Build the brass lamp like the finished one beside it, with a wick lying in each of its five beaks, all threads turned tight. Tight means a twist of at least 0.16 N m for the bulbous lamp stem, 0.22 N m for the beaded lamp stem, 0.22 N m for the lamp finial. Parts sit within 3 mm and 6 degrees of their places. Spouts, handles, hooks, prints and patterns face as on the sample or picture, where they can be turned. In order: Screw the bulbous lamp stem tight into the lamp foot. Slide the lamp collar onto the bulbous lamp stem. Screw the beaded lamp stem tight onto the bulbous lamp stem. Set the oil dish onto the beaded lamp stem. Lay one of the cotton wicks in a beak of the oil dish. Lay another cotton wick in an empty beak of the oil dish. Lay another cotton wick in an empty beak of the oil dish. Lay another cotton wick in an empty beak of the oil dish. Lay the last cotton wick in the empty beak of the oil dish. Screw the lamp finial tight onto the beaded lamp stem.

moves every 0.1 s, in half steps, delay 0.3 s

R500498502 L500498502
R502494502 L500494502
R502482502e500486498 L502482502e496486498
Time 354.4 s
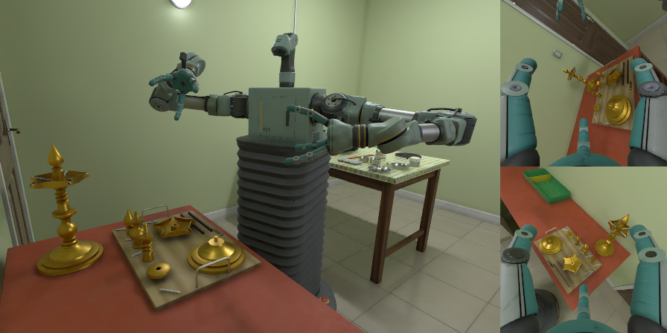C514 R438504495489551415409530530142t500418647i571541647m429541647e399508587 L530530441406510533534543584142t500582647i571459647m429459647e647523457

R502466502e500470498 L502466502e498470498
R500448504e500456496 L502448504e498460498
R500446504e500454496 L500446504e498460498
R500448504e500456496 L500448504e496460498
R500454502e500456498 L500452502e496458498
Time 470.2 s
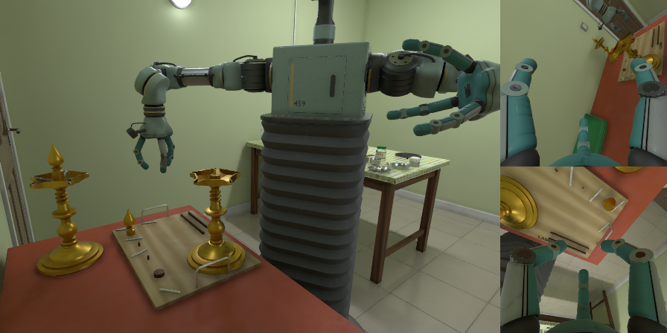C514 R426559465499600507439494579060t500462646i533519646m467519647e417488530 L568501375402510517520543588142t500582647i571459647m429459647e680493410

R441592549502484502500
R452598542502486500500
R465600535502486500500
R478586524
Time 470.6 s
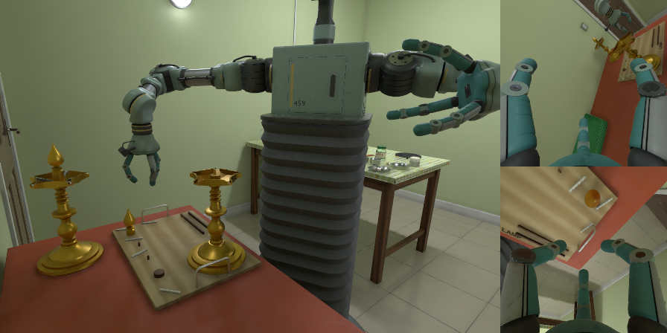C514 R414572474498600509431492572060t500462646i533519646m467519647e419489535 L568501375402510517520543588142t500582647i571459647m429459647e680493410

R490566517500494500500
R497536508
hold
R502500500500500502500
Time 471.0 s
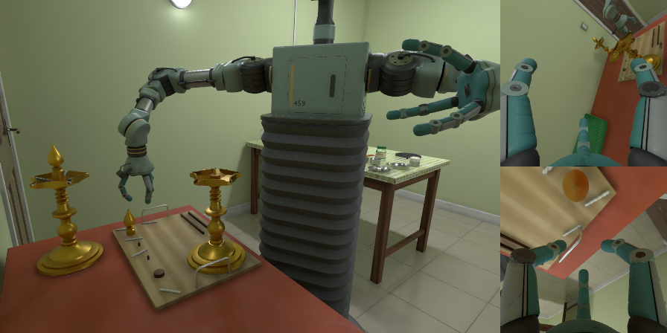C514 R408590480497599510426491566060t500462646i533519646m467519647e418492532 L567501375402511517520543588142t500582647i571459647m429459647e680493410

hold
hold
R502508502
R500520504
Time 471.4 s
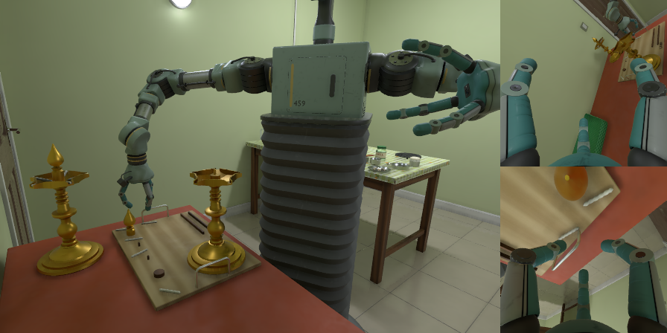C514 R408593481497599510425491566060t500462646i533519646m467519647e418493531 L567501375402510517520543588142t500582647i571459647m429459647e680493410

R499530510
R496528516
R496526520
R496524522
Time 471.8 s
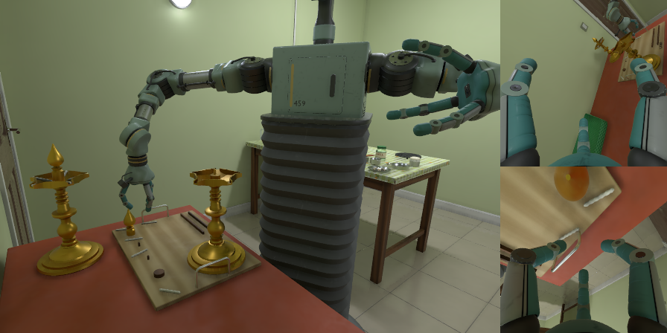C514 R408596481497599510425491566060t500462646i533519646m467519647e417494530 L568501375402511517520543588142t500582647i571459647m429459647e680493410

R496524520
R496524518
R497522510
R499520506
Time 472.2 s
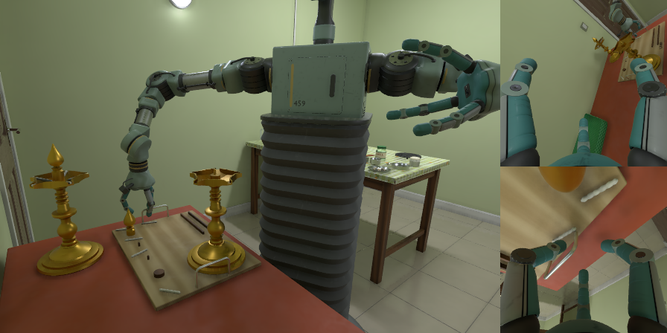C514 R407602485497599510425491566060t500462646i533519646m467519647e417495530 L567501375402510517520543588142t500582647i571459647m429459647e680493410

hold
hold
R503498494
R505498488
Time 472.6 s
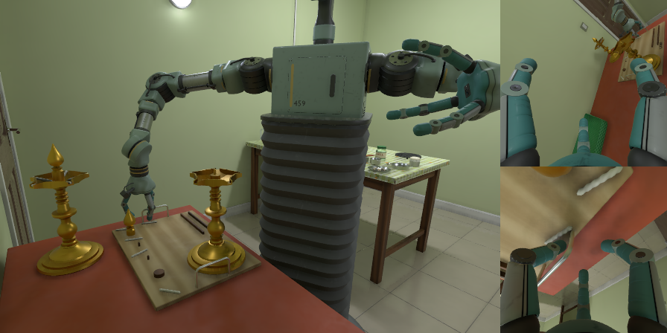C514 R406606486497599510425491566060t500462646i533519646m467519647e417497528 L567501375402511517520543588142t500582647i571459647m429459647e680493410

R507498485
R507498485
R508498483e496500482
R508496483
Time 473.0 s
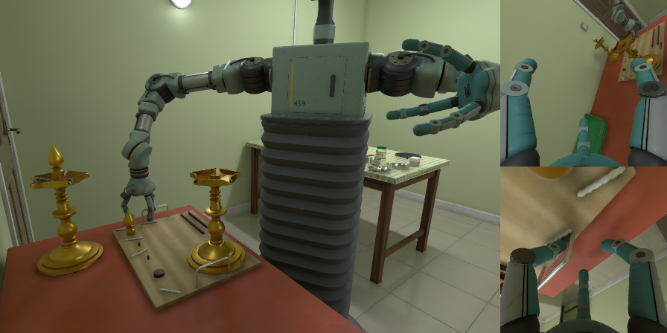C514 R406606484497599510425491566060t500462646i533519646m467519647e417497527 L568501375402510517520543588142t500582647i571459647m429459647e680493410

R505496484
R507498485
R507498485
R507498485
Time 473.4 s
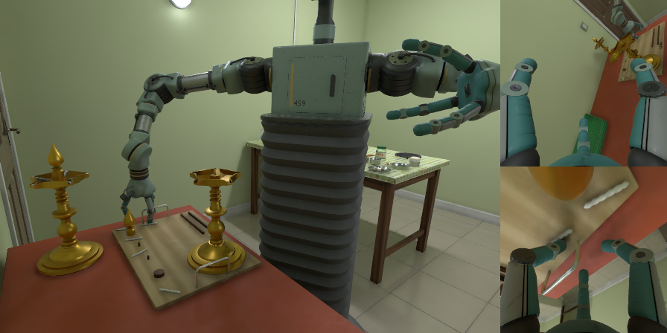C514 R408606481497599510425491566060t500462646i533519646m467519647e416497525 L567501375402511517520543588142t500582647i571459647m429459647e680493410

R507498485
R507498485
R505496490
R502494498
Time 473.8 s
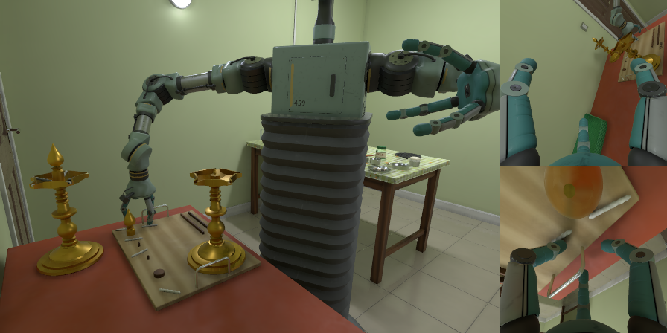C514 R409606478497599510425491566060t500462646i533519646m467519647e416498522 L567501375402510517520543588142t500582647i571459647m429459647e680493410

R502486502
R502474502
R502462498
R500456496
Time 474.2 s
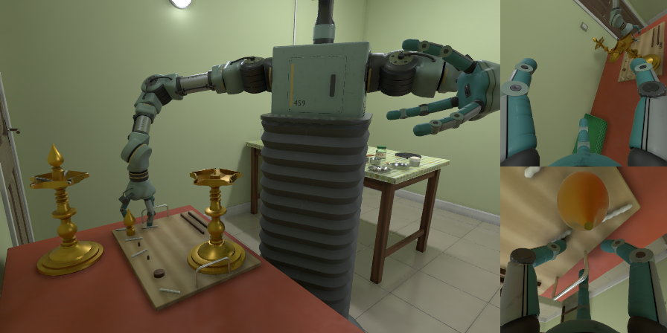C514 R409605476497599510425491566060t500462646i533519646m467519647e416498522 L568501375402510517520543588142t500582647i571459647m429459647e680493410

R502468498
hold
R502496502
hold
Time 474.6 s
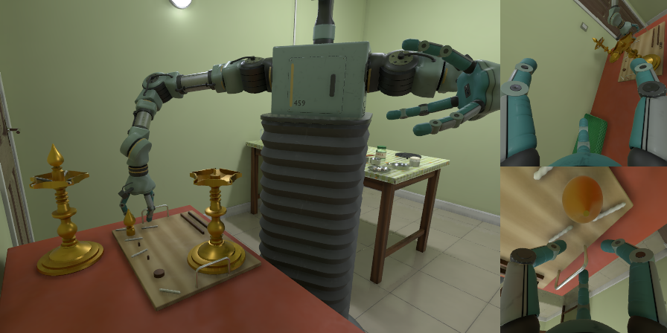C514 R409599476497599510425491566060t500462646i533519646m467519647e416496525 L568501375402511517520543588142t500582647i571459647m429459647e680493410

hold
hold
hold
R502496500
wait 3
R504474498498506500500t500504500i497498500m504498500
R504448496496514502500t500512500i490494500m511494500
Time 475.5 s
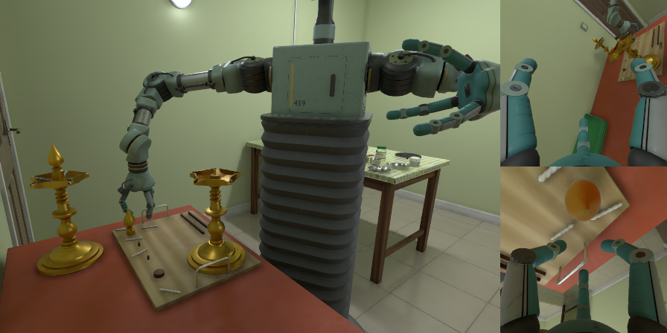C514 R410598476497599510425491566060t500462646i533519646m467519647e416496525 L568501375402510517520543588142t500582647i571459647m429459647e680493410

R507418493494524501500
R511406489492532501500t500512500i490495500m511494500
R517414488492532499500t500505500i491495500m505497500
R523438488494530499500t500505500i496498500m505497500
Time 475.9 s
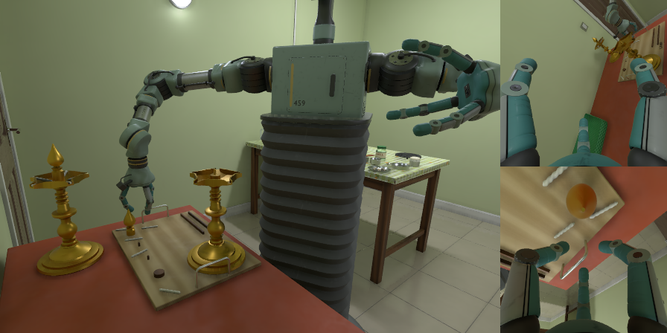C514 R410591475497600508430492571042t500472646i526515646m475515647e417493529 L567501375402511517520543588142t500582647i571459647m429459647e680493410

R527478489496524500500t500503500i496498500
R531516489496524500500t500503499i497498499m505497498
R533556491494528497500t500509496i489494495m512493494
R531580493492532497500t500502499i498498499m503498499
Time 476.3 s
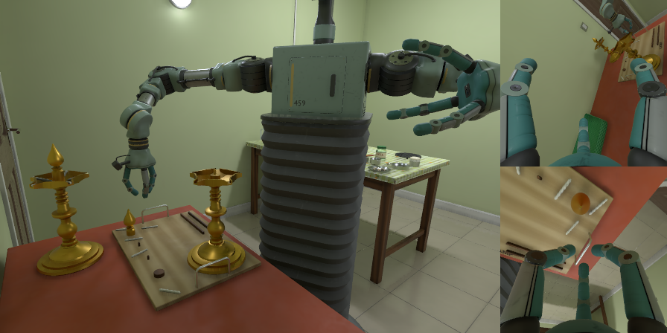C514 R414579472498600505445495584028t500479646i519511646m481511647e418490533 L568501375402510517520543588142t500582647i571459647m429459647e680493410

R522582498492526497500t500505498i494496497m506496497
R514568499494516499500t500496502i505503503m494503503
R506538503
R504516502t500496502
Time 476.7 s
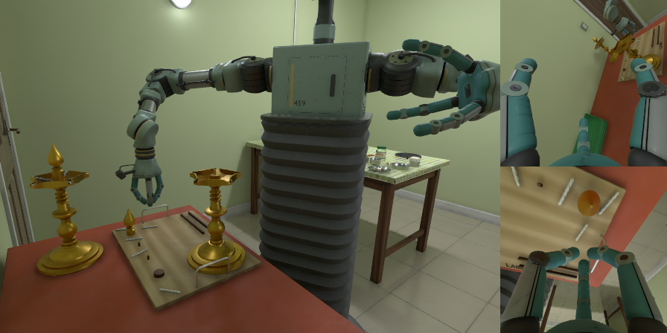C514 R419592470500600501461499592014t500484644i513507644m488507644e417494529 L568501375402510517520543588142t500582647i571459647m429459647e680493410

R500500502500502500500i502501501
hold
hold
hold
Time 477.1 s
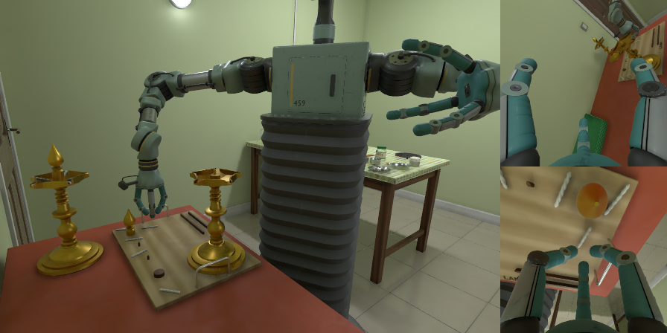C514 R420597470500600500464500593023t500480646i517510646m484509646e417495527 L568501375402510517520543588142t500582647i571459647m429459647e680493410

hold
R500518500
R500538500
R500550502
R498544502e496516474
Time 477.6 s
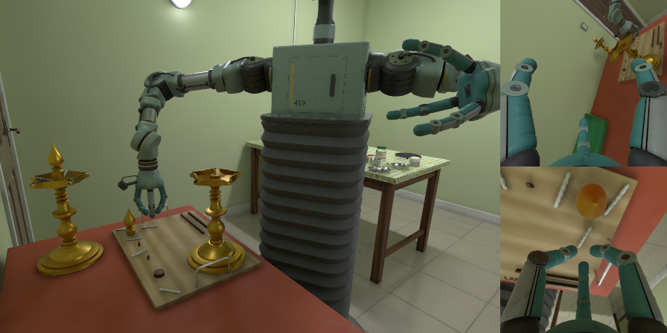C514 R419598470500600500465500594023t500480646i517510646m483510646e417496526 L568501375402510517520543588142t500582647i571459647m429459647e680493410

R500532502
R500522500
hold
R502504502
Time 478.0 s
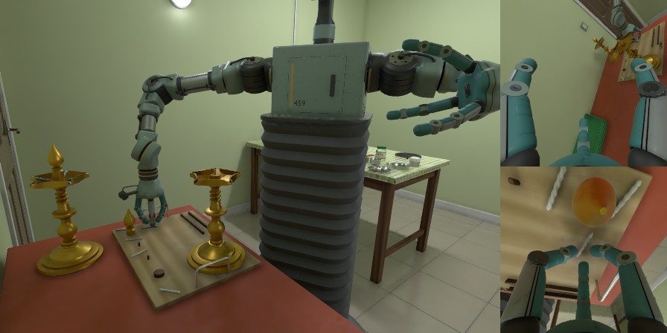C514 R419607470500600500465500593023t500480646i517510646m483510646e416499522 L567501375402511517520543588142t500582647i571459647m429459647e680493410

hold
hold
Rm499501501
Rt500503501i497498501m503499501
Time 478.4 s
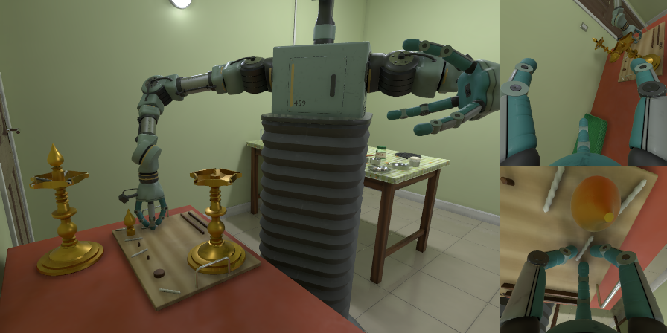C514 R419607470500600500465500594023t500480646i517510646m483510646e416500521 L568501375402510517520543588142t500582647i571459647m429459647e680493410

Rt500504500m503498500
Rt500505500i496497500m504498500
Rt500505500i494497500m505497500
Rt500505500m504498500
Rt500505500i495497500m505497500
Rt500503500i494496499
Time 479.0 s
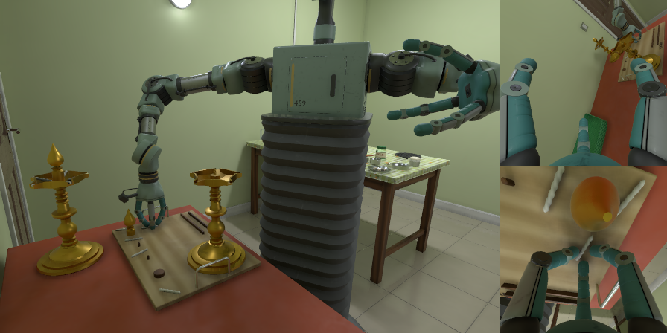C514 R419607470499600500465500594017t500485646i516509647m486508647e416500521 L568501375402510517520543588142t500582647i571459647m429459647e680493410

Rt500504498i492495496m506497497
Rt500505497i490494495m507496496
hold
Ri494496497
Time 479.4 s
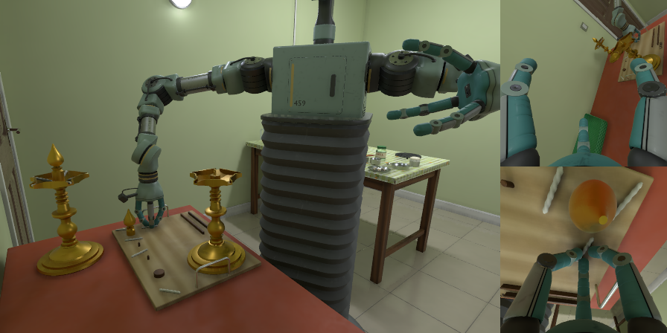C514 R418607470499600500465500594009t500490647i514509648m490506647e416500521 L568501375402510517520543588142t500582647i571459647m429459647e680493410

hold
Rt500503499
hold
hold
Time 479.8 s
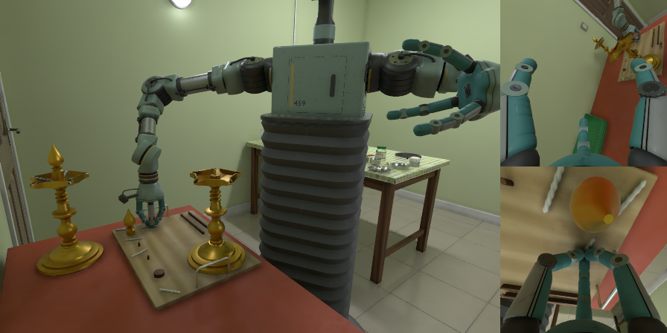C514 R419608470500600500465500594002t500492645i507506645m493505645e416500521 L568501375402510517520543588142t500582647i571459647m429459647e680493410

R502490502
R504474502
R512450499500502500500
R525430494500506500500
R541412488502512500500
R554400481504516500500
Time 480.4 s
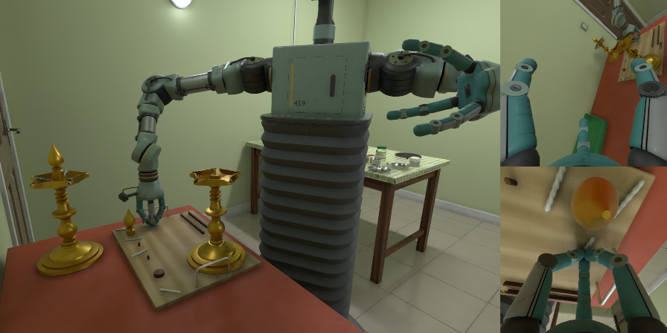C514 R420604470500600500465500594001t500492645i507506645m493505645e416498523 L567501375402511517520543588142t500582647i571459647m429459647e680493410

R563396474504518498500
R567398470504520498500
R567402466506522499500
R568404462506524499500
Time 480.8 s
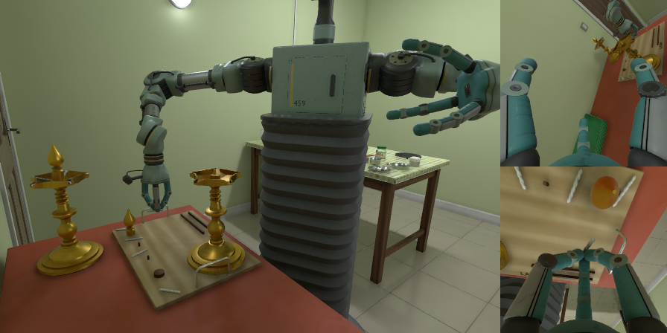C514 R428587467500600501473499596001t500492645i507506645m493505645e416494526 L568501375402510517520543588142t500582647i571459647m429459647e680493410

R568406456506524499500
R571408454506526501500e487482424
R571410450506526501500e491484409
R569412446506526501500e494478399
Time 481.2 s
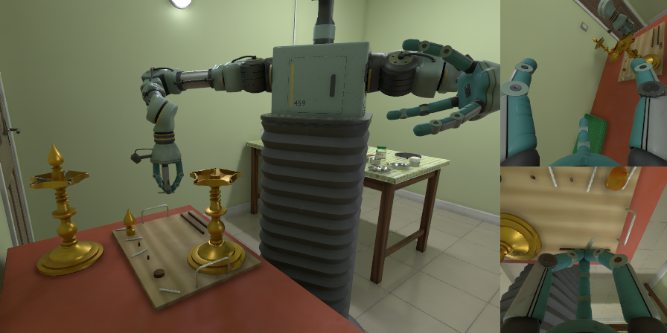C514 R440569460501600504488496599001t500492645i507506645m493505645e415492520 L568501375402510517520543588142t500582647i571459647m429459647e680493410

R568418440506524499500
R569420434506522501500
R567428428506522501500
R567434424504520500500
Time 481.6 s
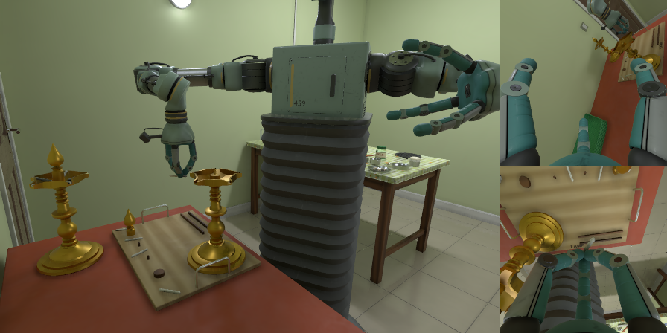C514 R454551448501600508506492599001t500492645i507506645m493505645e413488503 L568501375402510517520543588142t500582647i571459647m429459647e680493410

R561450423504516500500
R553468429502512500500
R535494449502508500500
R519514472
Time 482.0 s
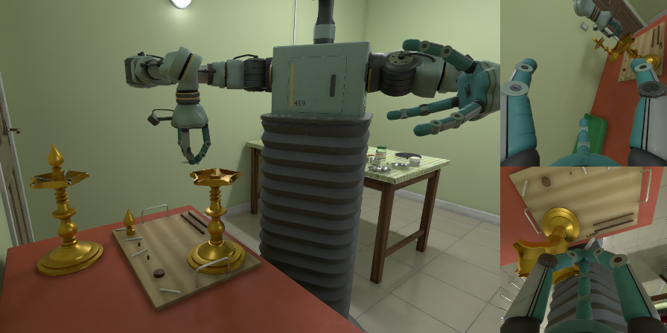C514 R465541436502599511517489598001t500492645i507506645m493505645e416484481 L568501375402510517520543588142t500582647i571459647m429459647e680493410

R507516493
hold
hold
hold
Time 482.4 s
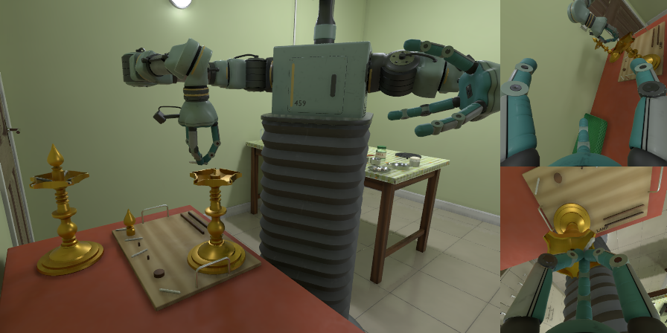C514 R470542428502599512520488597001t500492645i507506645m493505645e420485471 L568501375402510517520543588142t500582647i571459647m429459647e680493410

hold
R500500502
hold
R498500504500502500500
R498500504
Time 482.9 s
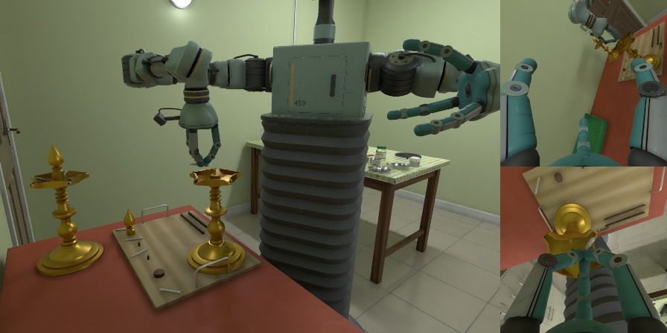C514 R470542428502599512520488597001t500492645i507506645m493505645e419485472 L568501375402510517520543588142t500582647i571459647m429459647e680493410

hold
hold
hold
R499512506500504500500
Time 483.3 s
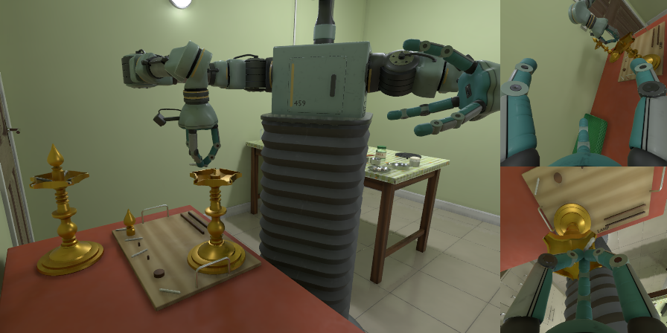C514 R470543428502599512521488597001t500492645i507506645m493505645e419485472 L568501375402510517520543588142t500582647i571459647m429459647e680493410

R497524508500508500500
R497530510
R499524508
R499514506
hold
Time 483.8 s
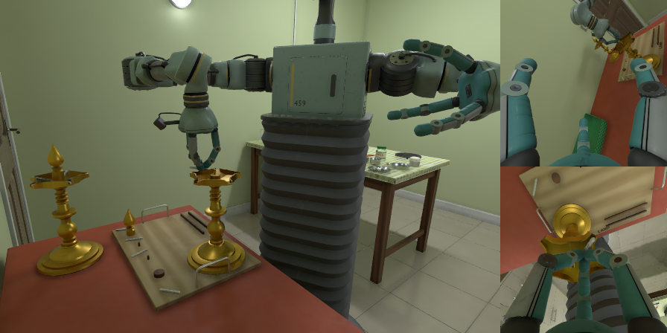C514 R470546429503599512524488596001t500492645i507506645m493505645e419488473 L568501375402510517520543588142t500582647i571459647m429459647e680493410

hold
hold
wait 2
R500496502
hold
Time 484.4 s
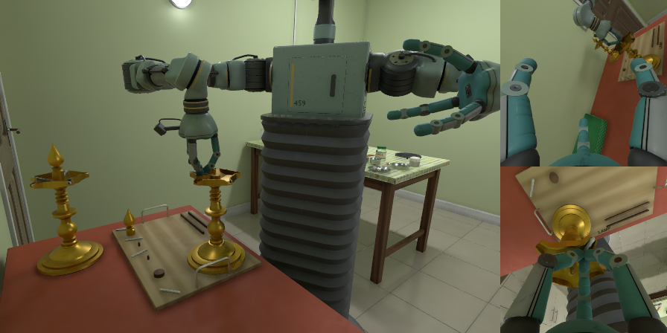C514 R470548429503599512524488596001t500492645i507506645m493505645e419489473 L568501375402510517520543588142t500582647i571459647m429459647e680493410

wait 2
Rt500495500i501499501m498500501
Rt500496499
Rt500496499i501499501
Rt500497500i501500501
Rt500498502m500500501
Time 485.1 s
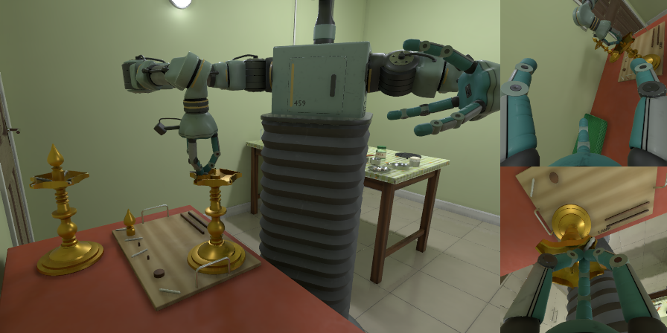C514 R470548429503599512524488596003t500489645i507505645m493505646e419489473 L568501375402510517520543588142t500582647i571459647m429459647e680493410

Rt500498502
hold
hold
hold
R500482502
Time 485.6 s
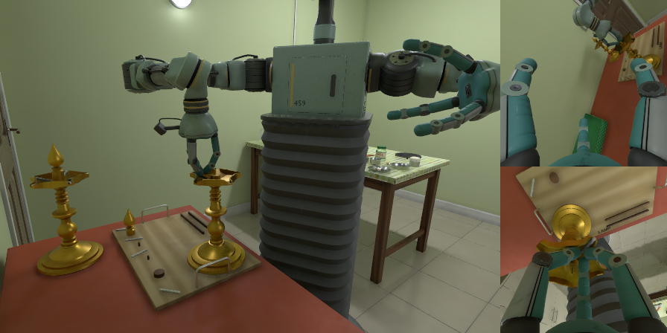C514 R470548429503599512524488596007t500485647i509505646m492505647e419489473 L568501375402510517520543588142t500582647i571459647m429459647e680493410

R500468500
R498452496
R498450496
R500462498
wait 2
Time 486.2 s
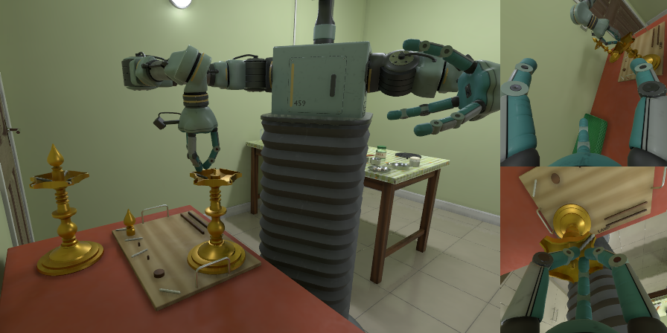C514 R469541428503599512524488596007t500485647i509505646m492505647e419485472 L568501375402510517520543588142t500582647i571459647m429459647e680493410

hold
Rt500496499i498499500m501499500
hold
Rt500490503
Rt500490503
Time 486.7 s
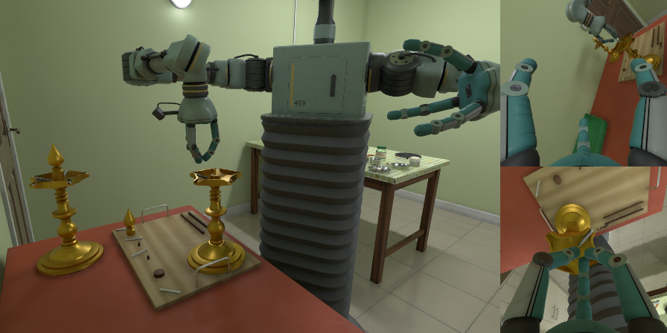C514 R470539428503599512524488596008t500484646i508505646m492505647e419484472 L568501375402510517520543588142t500582647i571459647m429459647e680493410

Rt500490503
Rt500490502
Rt500490502
Rt500489501
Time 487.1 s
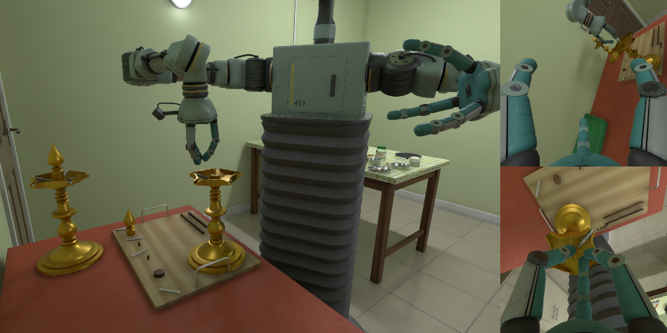C514 R470539428503599512524488596014t500473649i507504647m492504647e419484472 L568501375402510517520543588142t500582647i571459647m429459647e680493410

Rt500489501
Rt500489501
Rt500489500
Rt500489500
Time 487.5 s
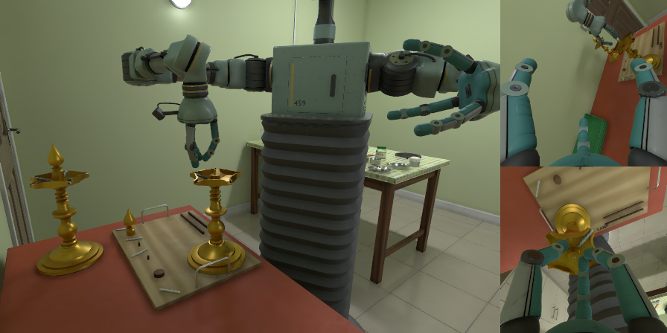C514 R470539428503599512524488596021t500462651i507504647m492504647e419484472 L568501375402510517520543588142t500582647i571459647m429459647e680493410

Rt500489499
R495498506t500489499
R480504516498506500500t500489499
R461510530498510502500t500491499
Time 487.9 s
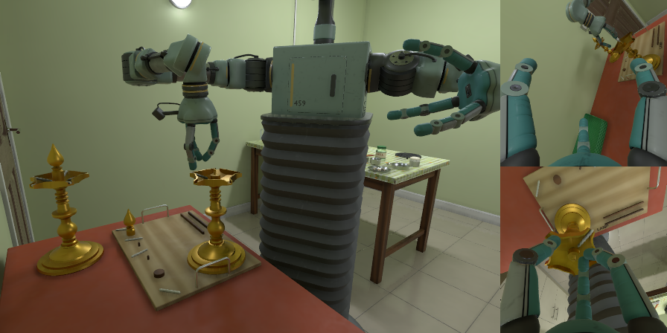C514 R470539428503599512524488596030t500448651i507504647m492504647e419484472 L568501375402510517520543588142t500582647i571459647m429459647e680493410

R439514552497520506500t500492499
R423512569497526508500t500494499
R416514578495534510500t500495499
R414520576493538511500t500496500
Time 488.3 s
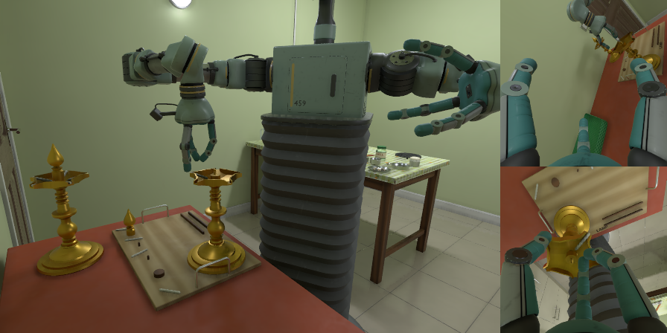C514 R465540431502599511528489595039t500435650i507504647m492504647e417484480 L568501375402510517520543588142t500582647i571459647m429459647e680493410

R419530567493540511500t500497500
R422538555493540511500t500497500
R428548539493538511500t500496499
R431558530491538511500t500496499
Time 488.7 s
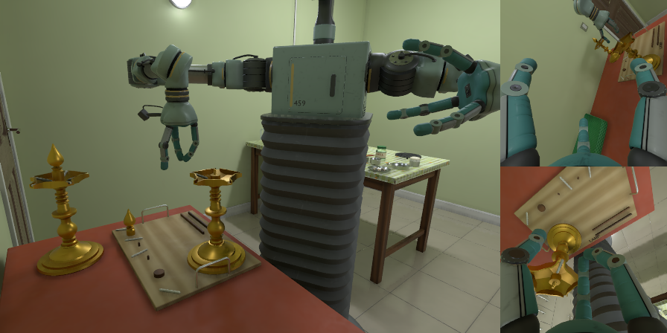C514 R448545446498600507551495586043t500428649i507504647m492504647e413486502 L568501375402510517520543588142t500582647i571459647m429459647e680493410

R438566518491538511500t500496499
R443572513489538511500
R447578507489538511500t500497500
R449584503487538511500t500497500
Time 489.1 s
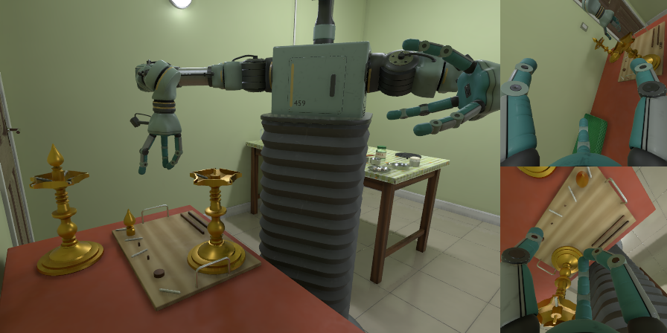C514 R437554451493600504569502573046t500425648i507504647m492504647e414489515 L568501375402510517520543588142t500582647i571459647m429459647e680493410

R452590499485538511500t500497499
R454598496485538511500t500495498
R460604494485534509500t500495498
R467602493487530507500t500497499e502538476
